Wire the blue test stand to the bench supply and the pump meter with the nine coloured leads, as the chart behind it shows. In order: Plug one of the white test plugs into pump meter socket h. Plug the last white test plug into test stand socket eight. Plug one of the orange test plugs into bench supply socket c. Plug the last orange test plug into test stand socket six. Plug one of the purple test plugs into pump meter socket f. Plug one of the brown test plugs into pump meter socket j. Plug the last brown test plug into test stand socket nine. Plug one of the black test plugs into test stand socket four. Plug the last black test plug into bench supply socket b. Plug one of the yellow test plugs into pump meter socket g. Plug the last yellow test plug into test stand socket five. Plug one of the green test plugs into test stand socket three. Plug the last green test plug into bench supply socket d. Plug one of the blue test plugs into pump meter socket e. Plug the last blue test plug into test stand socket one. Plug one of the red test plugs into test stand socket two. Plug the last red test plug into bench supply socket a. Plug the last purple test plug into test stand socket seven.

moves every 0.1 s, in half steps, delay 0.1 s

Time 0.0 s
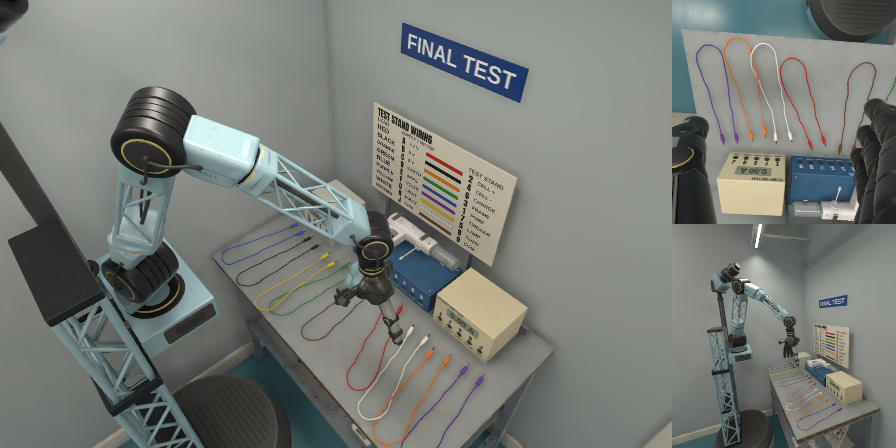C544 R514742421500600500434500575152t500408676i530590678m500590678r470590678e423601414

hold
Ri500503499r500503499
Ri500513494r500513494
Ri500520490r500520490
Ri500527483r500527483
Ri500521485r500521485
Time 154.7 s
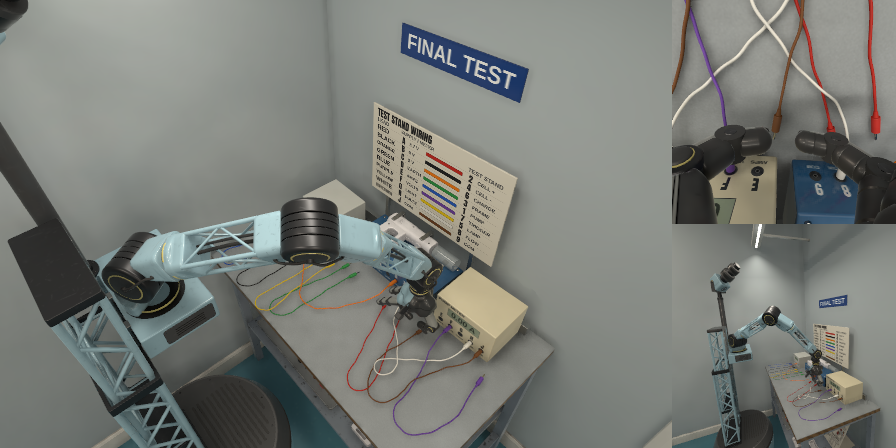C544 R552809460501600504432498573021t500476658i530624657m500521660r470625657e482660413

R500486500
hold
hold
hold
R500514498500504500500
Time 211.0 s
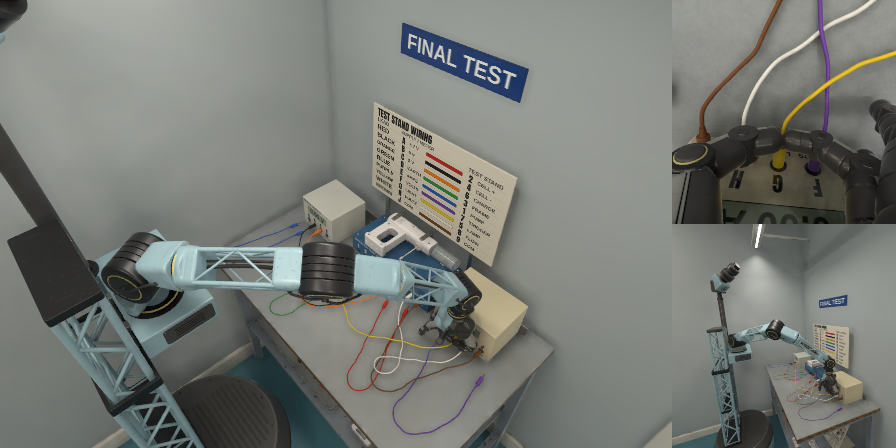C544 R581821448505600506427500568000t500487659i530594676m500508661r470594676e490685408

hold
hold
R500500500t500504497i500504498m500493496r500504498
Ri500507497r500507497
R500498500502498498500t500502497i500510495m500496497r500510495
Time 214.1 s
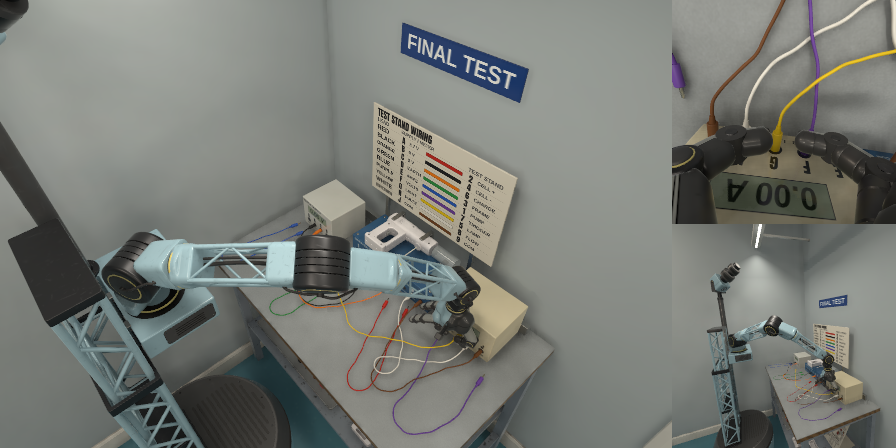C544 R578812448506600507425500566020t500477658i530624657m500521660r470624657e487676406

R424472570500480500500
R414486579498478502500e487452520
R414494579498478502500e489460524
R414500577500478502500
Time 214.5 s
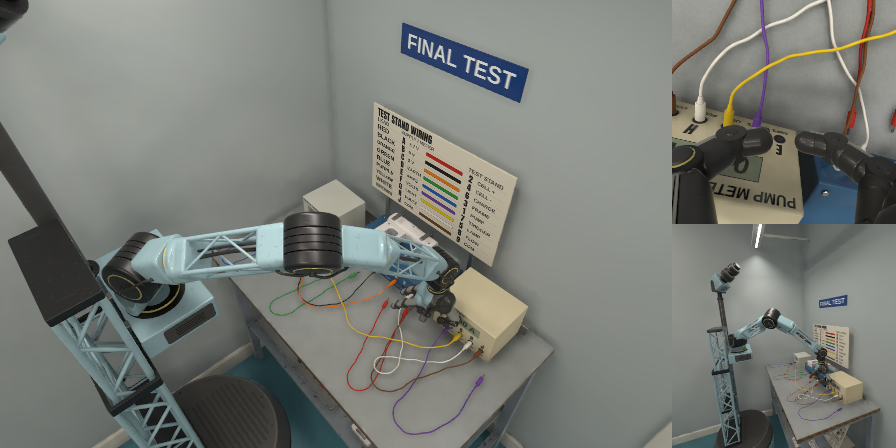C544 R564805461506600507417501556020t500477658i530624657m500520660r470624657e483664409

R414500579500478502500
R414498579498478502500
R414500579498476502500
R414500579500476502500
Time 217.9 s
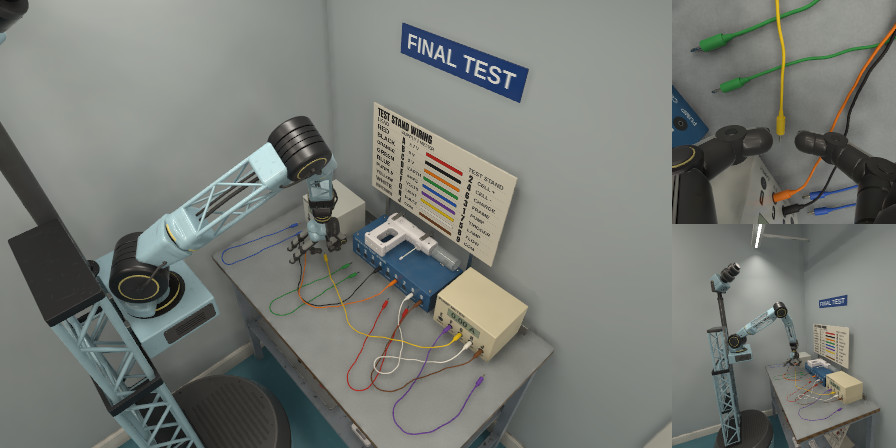C544 R479814540499600504402500480020t500477658i530624657m500520660r470625657e475649468

R502572502
R500552502500498498500
R500532500
R500514500
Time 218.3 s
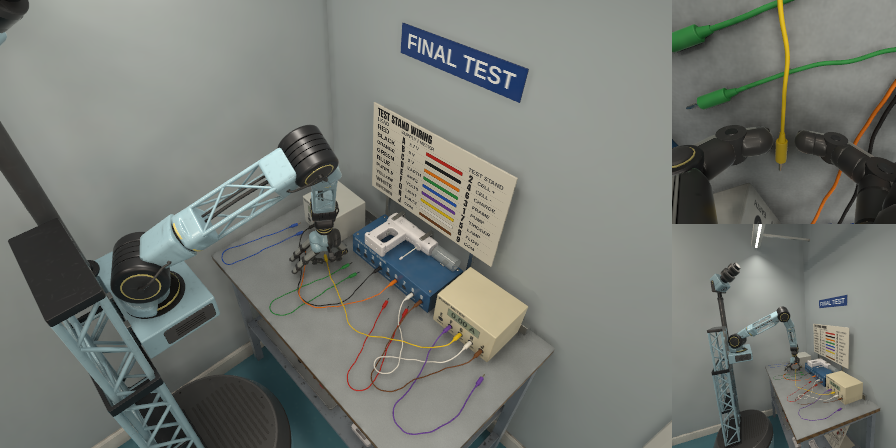C544 R480827541499600503402500479020t500477658i530624657m500520660r470625657e478660475

R500504500
hold
hold
Rt500503500m500498500
Rt500506500m500495500
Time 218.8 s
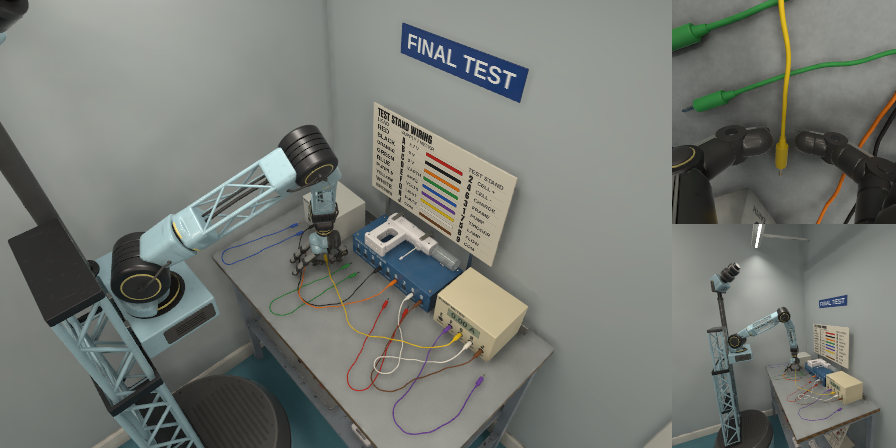C544 R480828540500600504402500479020t500477658i530624657m500520660r470625657e478661477

hold
Rt500504500m500495500
Rt500503500m500495500
Rt500503500m500495500
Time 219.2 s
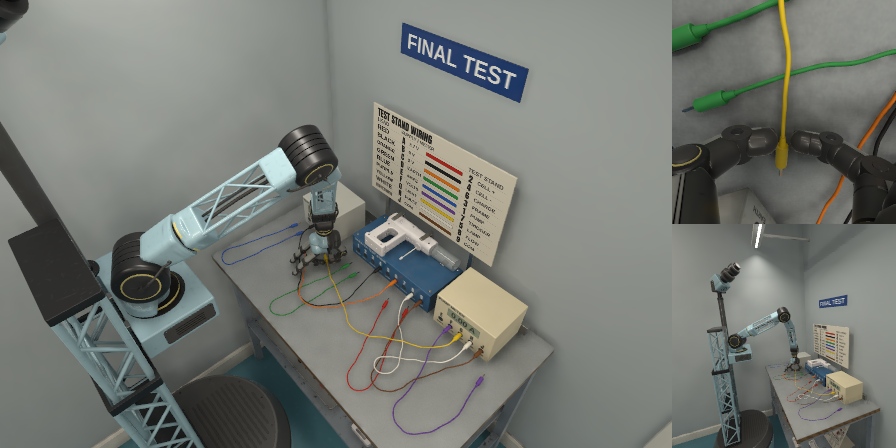C544 R480828540500600504402500479010t500482658i530624657m500516660r470625657e478661477

Rt500504500m500495500
Rt500504500m500495500
Rt500504500m500495500
Rt500505500m500497500
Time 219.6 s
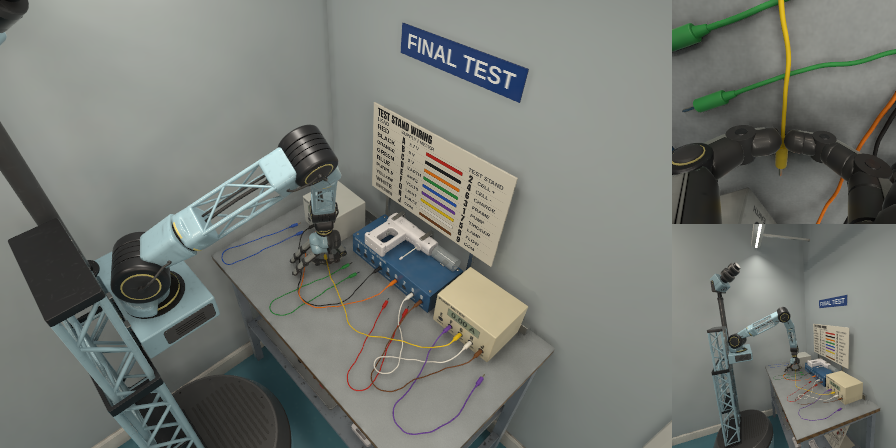C544 R480828540500600504402500479001t500486658i530624657m500510660r470625657e478661477

Rt500501499m500498499
Rt500503497i500498502m500493495r500496504
Rt500505495i500495505m500488492r500493506
Rt500507495i500492506m500488492r500493506
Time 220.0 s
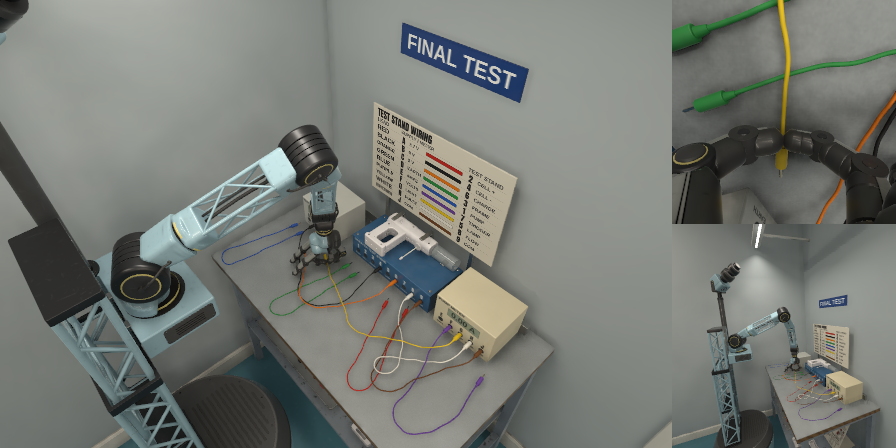C544 R480828540500600504402500479000t500487658i530624657m500508661r470624657e478661477

Rt500508496i500492506m500487493r500492506
R500496500i500492506r500492506
R500484500i500492505r500492506e502492488
R500466498t500508495i500492505m500487492r500492505e497478478
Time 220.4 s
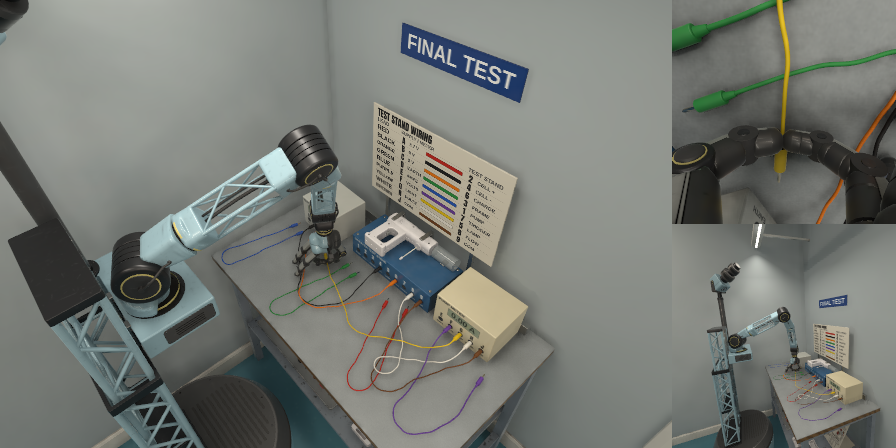C544 R480828540500600503402500479000t500487658i530616664m500508660r470614665e478660477

R502436492500502500500i500492505r500492505e487454466
R503416482500506500500i500493504r500492505e480436451
R509414458500516500500i500493504r500492505e476430439
R516430431500526500500i500493504e478436431
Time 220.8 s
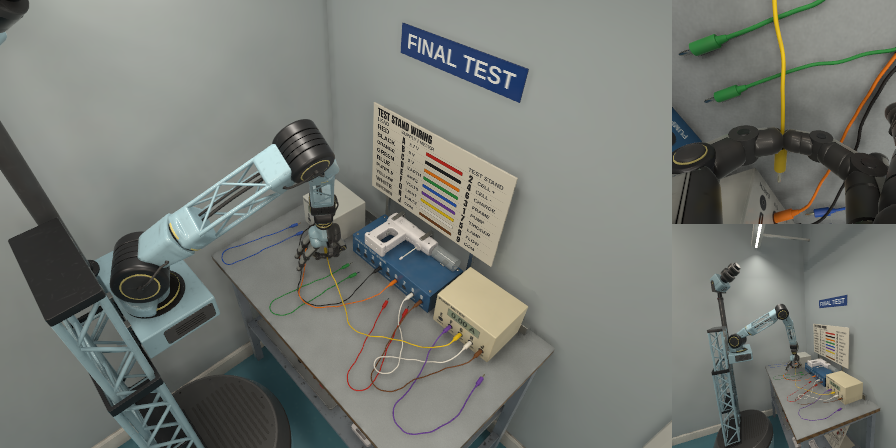C544 R480817539500600504402501480000t500488658i530606670m500508660r470605672e476652471

R521456409500534502500e480446433
R523476397498538502500i500494503r500499500e484456438
R525492391498540502500i500495503
R527498391498542500500
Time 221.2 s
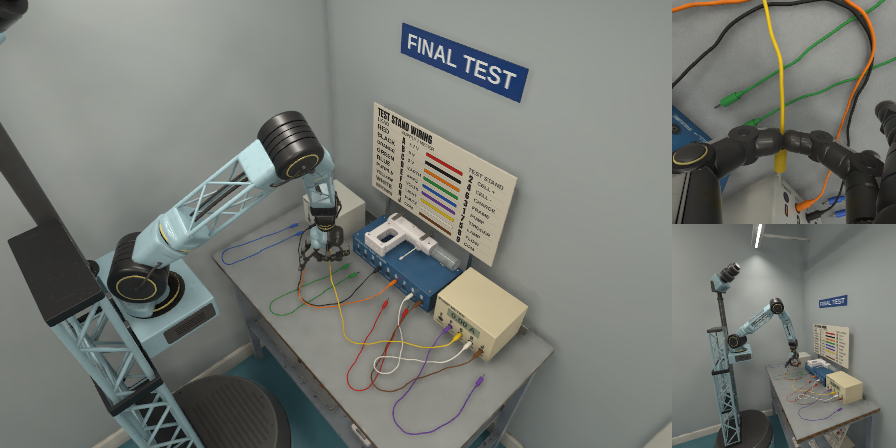C544 R484806522501600504400501503000t500488658i530598674m500508660r470599675e471640458

R531500391498544500500r500497501
R537500399498546502500
R550500422498548502500
R564500450498548500500r500498501
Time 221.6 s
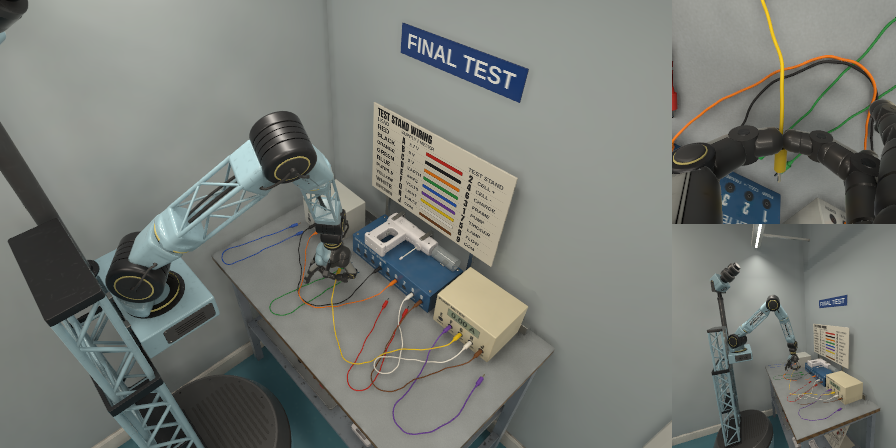C544 R490806500501600503406500533000t500488658i530595676m500508660r470597675e469635447

R578500494498546500500
R587502527498544500500
R587512543498540500500
R577524546500534500500
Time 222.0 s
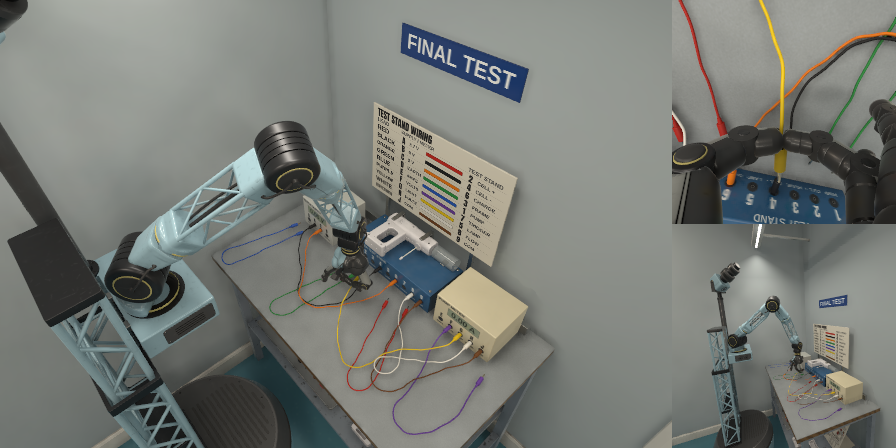C544 R506806496501600502422500563000t500488658i530595676m500508660r470595676e472638444

R553542536500522500500e533554527
R533558523500512498500e531556527
R527564521e529556529
R529556525
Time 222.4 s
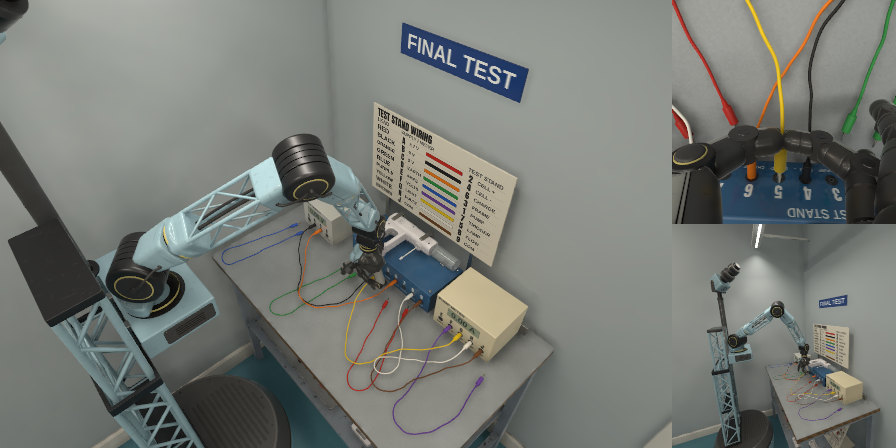C544 R518814504500600501435500576000t500488658i530595676m500508660r470595676e479650449

R527538525
R521520519
R510506510
hold
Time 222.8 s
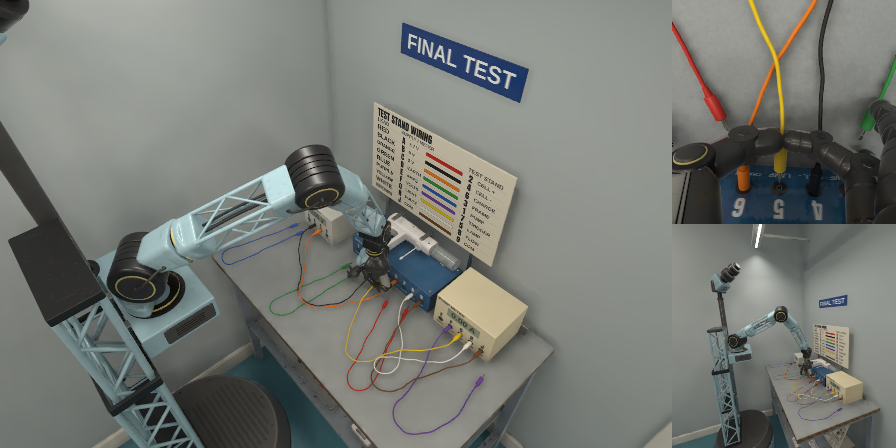C544 R523823508501600501435500576000t500488658i530595676m500508660r470595676e483659453

hold
hold
R500500500
R504502502500496500500t500507496m500489493
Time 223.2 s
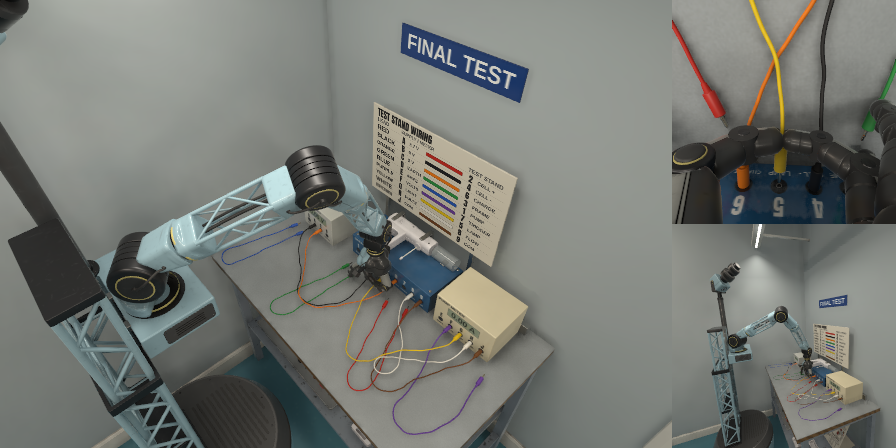C544 R524823509501600501435500576000t500488658i530595676m500508660r470595676e484659453

R508502506500494500500m500490494
R510504506500494498500t500506496
R508506506
R508508506m500491495
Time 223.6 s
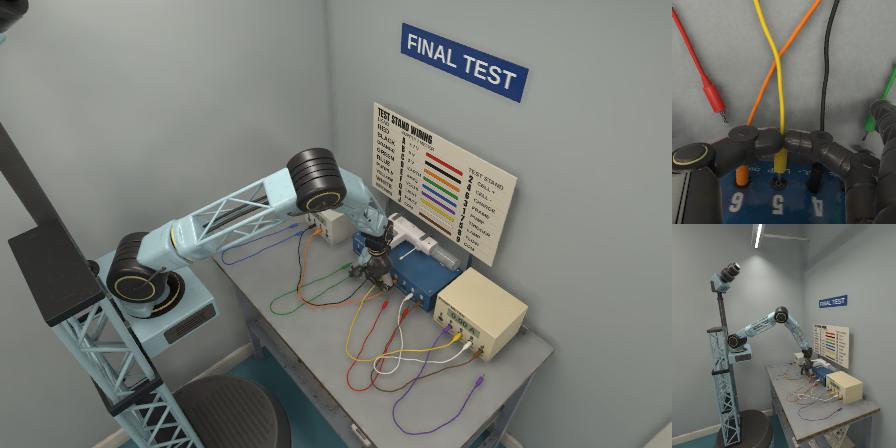C544 R525823510501600501432500573000t500488658i530596676m500508660r470595676e484660453

R508508508t500506497
R510508508
R500500500500500500500
R498500498498502498500
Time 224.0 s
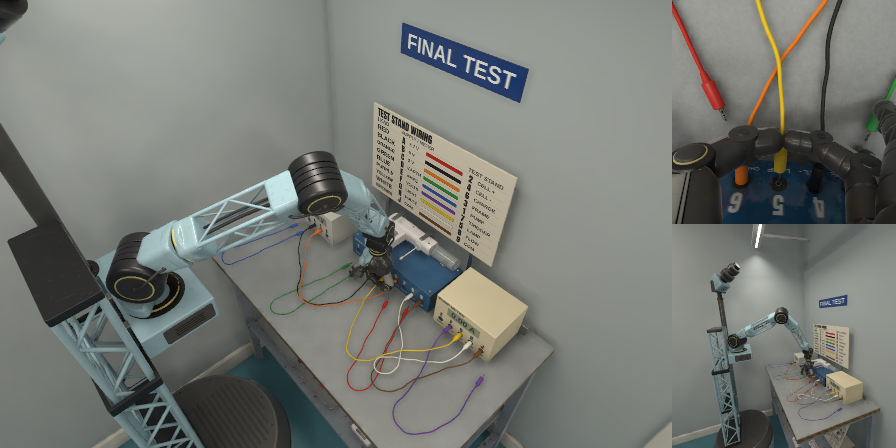C544 R525824510500600502431499573000t500488658i530598675m500508661r470595676e485662452

R500502500
hold
hold
hold
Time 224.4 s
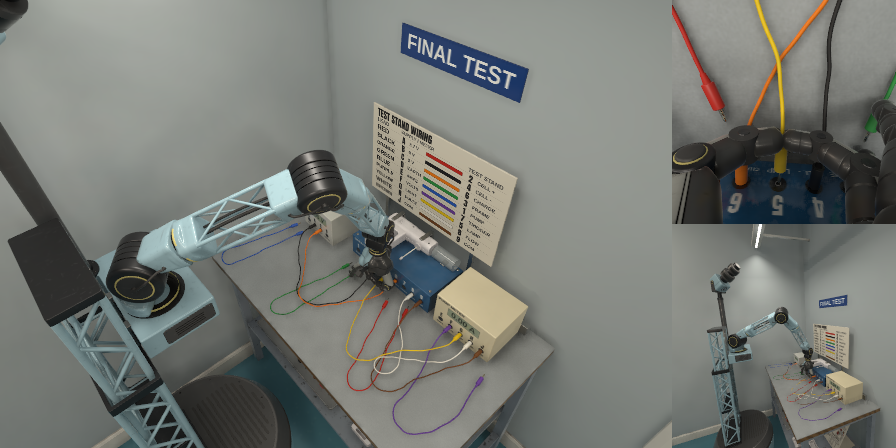C544 R525823510500600502432499573000t500488658i530597676m500508661r470595676e485661452

hold
R496504498
R494504494
R494502492498502496500
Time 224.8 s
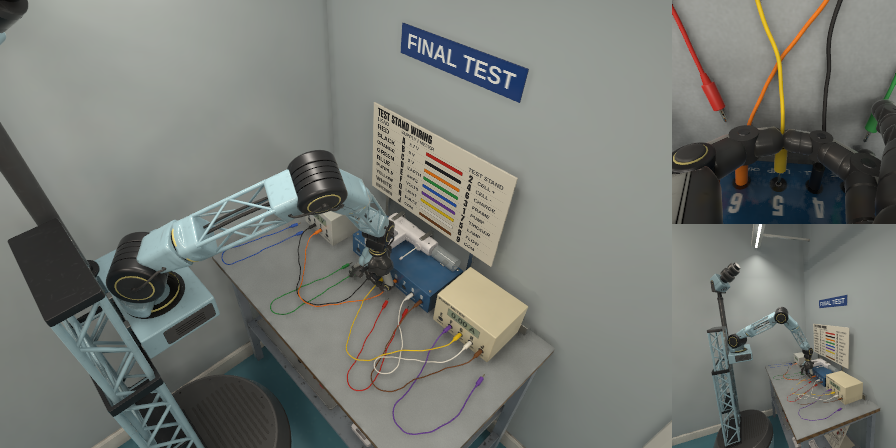C544 R525823510500600502432499573000t500488658i530597675m500508661r470595676e485661452

R496500494
R496498496
hold
hold
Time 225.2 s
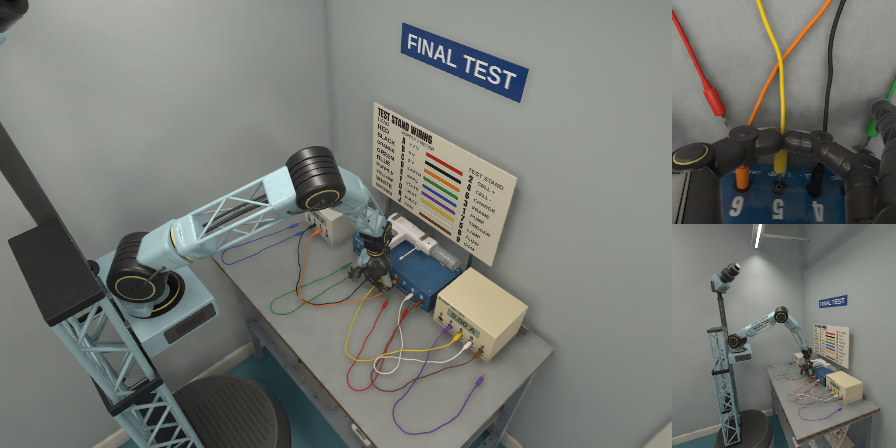C544 R524823509502600501432500574000t500488658i530596676m500508661r470595676e484660453

hold
hold
hold
R502500502
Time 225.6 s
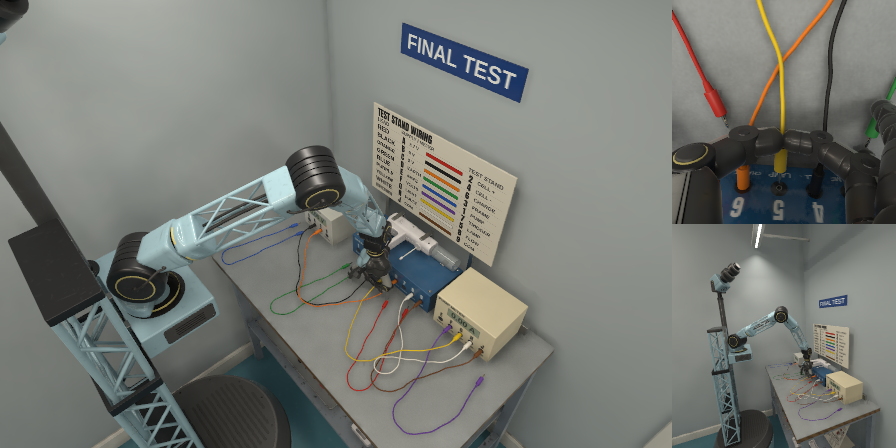C544 R524823508502600501432501574000t500488658i530596676m500508661r470595676e484659454

R502498504
R504494504500498500500
R506496506
R506500506
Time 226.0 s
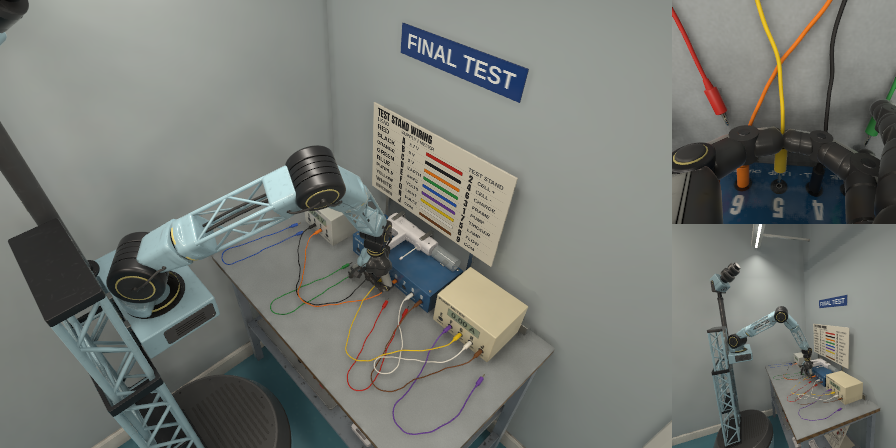C544 R524823509502600501432501573000t500488658i530595676m500508661r470595676e484659453

R506506506
R506506506
R506504508
R508504508
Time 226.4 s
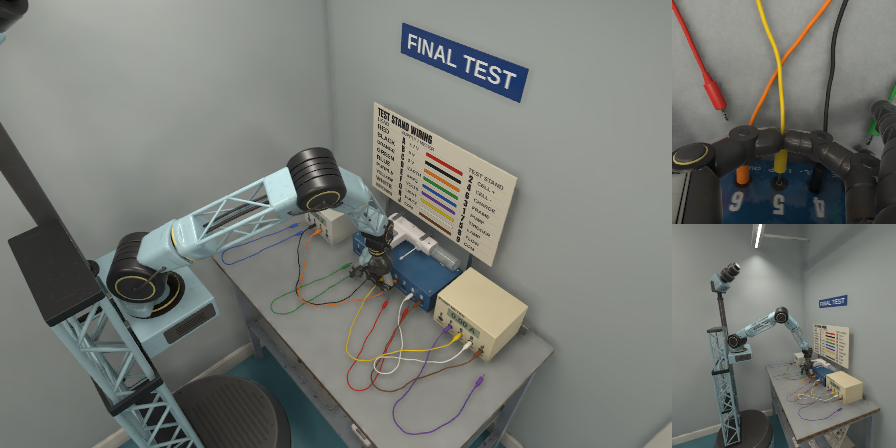C544 R525823510502600501432500573000t500488658i530596676m500508661r470595676e484661454

R508500508
R500500500500500500500
hold
hold
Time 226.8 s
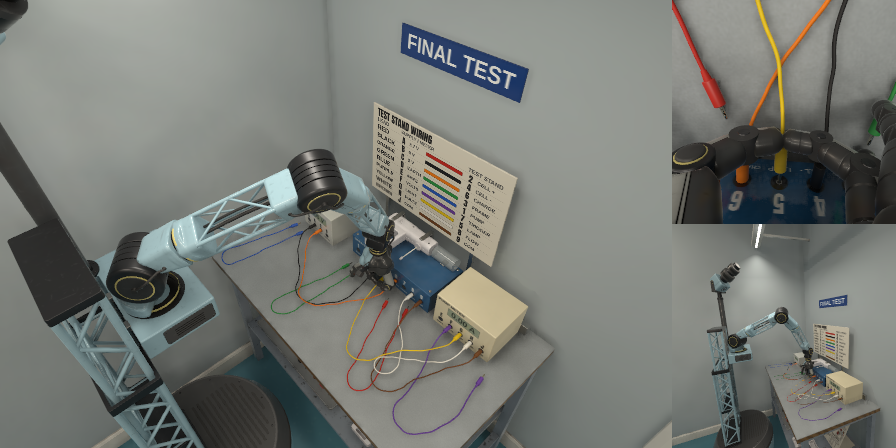C544 R526823510501600501432500573000t500488658i530596676m500508661r470595676e485661453

hold
hold
hold
hold
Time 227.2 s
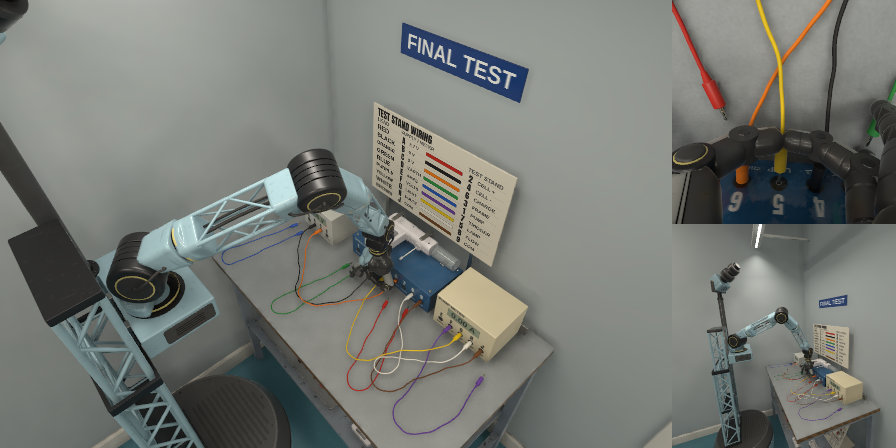C544 R525823510501600501432500573000t500488658i530596676m500508661r470595676e485661453

R498502498
R494500494
R492498492
R492496492
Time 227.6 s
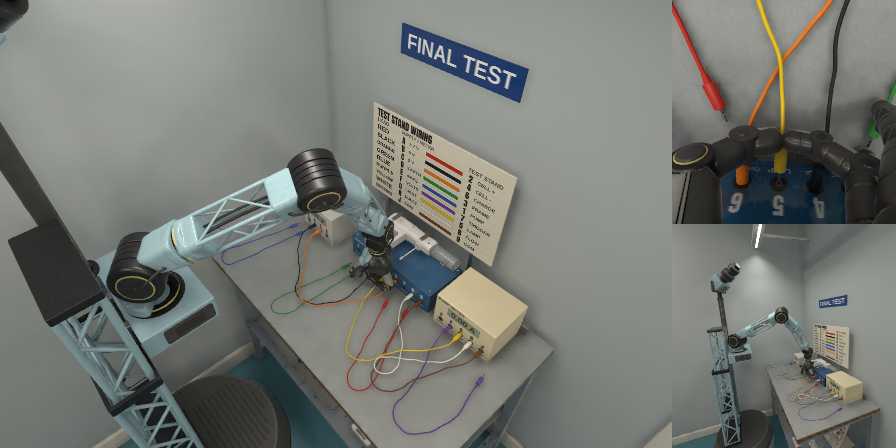C544 R525823510501600501432500573000t500488658i530595676m500508661r470595676e484661453

R494496494
hold
hold
hold
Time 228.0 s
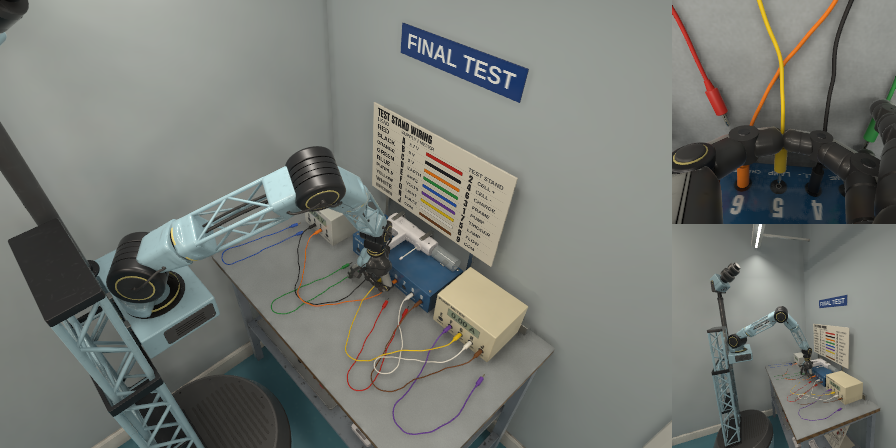C544 R524823508501600501431500573000t500488658i530595676m500508661r470595676e484659453

R494492496
R488484488502500502500
R473486477506500502500
R463498467508500504500
R469520475506500504500
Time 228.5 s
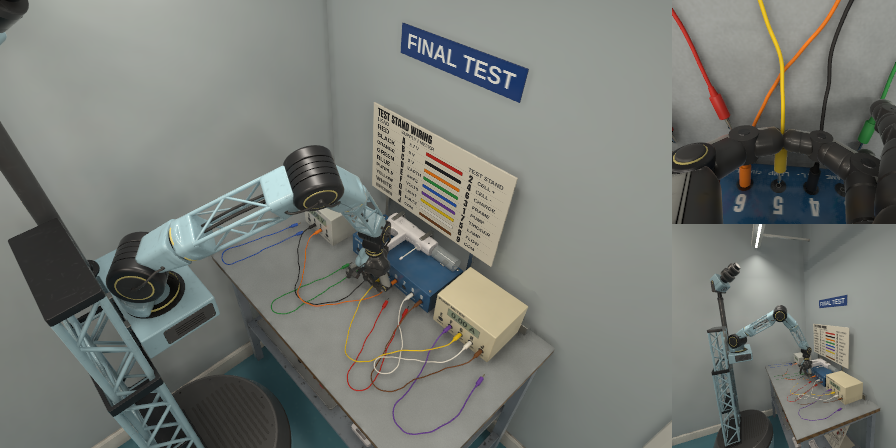C544 R521821506501600503431498573000t500488658i530595676m500508661r470595676e483657450

R486538488504500502500
R496542498
R498530498
R498524496
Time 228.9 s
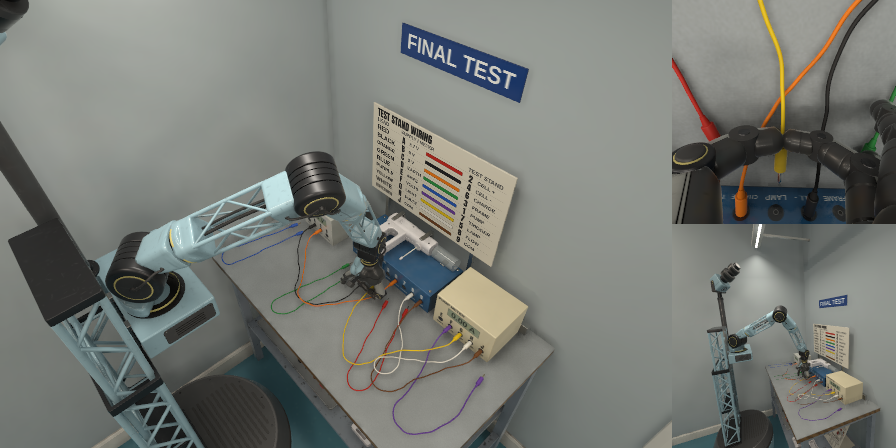C544 R517826503499600507431494572000t500488658i530595676m500508661r470600674e484659446

hold
hold
hold
R496496502
